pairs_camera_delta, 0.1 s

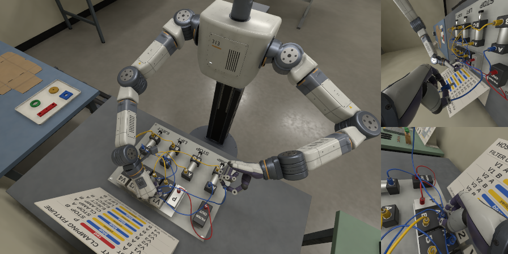R -130 267 820, 30 46 83, 34 76 -55, 2, tips 15 33 124, 17 55 125, 7 45 63, -11 43 55, -22 42 51. L 107 200 645, -63 77 9, 69 61 -39, 3, tips 18 -33 107, 18 -56 109, 7 -45 62, -10 -43 55, -22 -42 50. Base. Camera 897, 3 -57 -82

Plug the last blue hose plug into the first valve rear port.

R: position x=+0 y=-2 z=-1 rotation rx=+0.3 ry=-0.2 rz=+0.0 grip=-2 thumb thumb_x=+3 thumb_y=+30 thumb_z=-13 index index_x=+6 index_y=-29 index_z=-15 middle middle_x=+0 middle_y=+0 middle_z=+0 ring ring_x=+0 ring_y=+0 ring_z=+0 little little_x=+1 little_y=+0 little_z=+0 | L: position x=-1 y=+1 z=+0 rotation rx=+0.0 ry=+0.0 rz=+0.0 grip=-3 thumb thumb_x=-1 thumb_y=-4 thumb_z=-4 index index_x=+2 index_y=+11 index_z=-7 middle middle_x=+0 middle_y=+0 middle_z=+0 ring ring_x=+0 ring_y=+0 ring_z=+0 little little_x=+0 little_y=+1 little_z=+0 | base forward=+0 left=+0 turn_left=+0.0
